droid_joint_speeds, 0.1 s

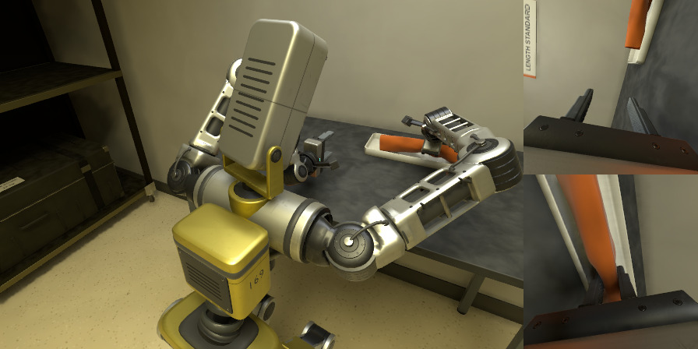R joints 121 34 -126 74 -86 42 -53, 680 -231 67, 71 8 -70, 70 7 71, 23. L joints 140 -4 -133 131 -144 93 59, 461 32 100, 100 0 0, 0 0 -100, 62. Torso joints 222. Base. Camera -356 -347 554, 66 53 -54, 60 -80 -5

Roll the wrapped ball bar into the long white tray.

[-0.29, -0.20, -0.03, -0.33, -0.21, -0.33, 0.10, 0.88, 0.00, 0.00, 0.00, -0.01, 0.00, -0.01, 0.00, 0.44, 0.000, 0.000, 0.000, 0.00]
